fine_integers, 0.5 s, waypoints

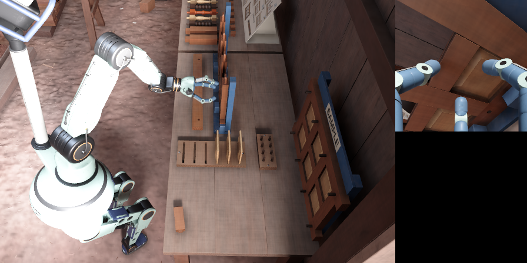R 588 -79 158, 76 -63 -16, -12 11 -99, 60, tips 0 -38 147, 33 19 146, -33 19 147. Base. Camera -136 -850 1289, 37 46 -81, 77 -63 0
58795,-7853,15803,-8662,18605,-15755,5992,0,-3762,14684,3296,1899,14639,-3311,1912,14669,0,0,0

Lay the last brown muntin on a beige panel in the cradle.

57504,-6710,16056,-8653,18619,-15762,6045,0,-3862,14684,3292,1884,14715,-3314,1874,14629,4,6,0
